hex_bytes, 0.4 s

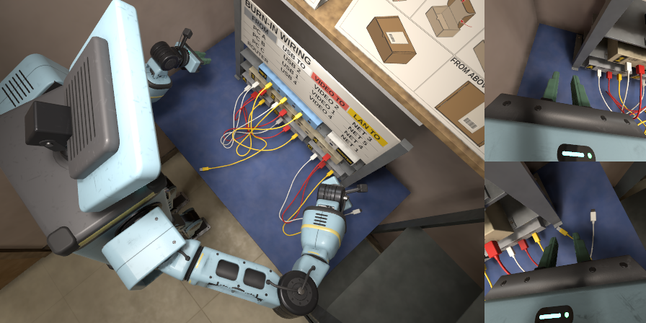R 359 1043 189, 45 87 21, 42 0 -91, 30. L -139 981 702, 54 70 47, 65 1 -76, 24. Base. Camera 1166, 0 96 28, 100 0 0

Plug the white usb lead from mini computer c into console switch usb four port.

873B73AFB71C80598BBAA800800800800800800C89800800800
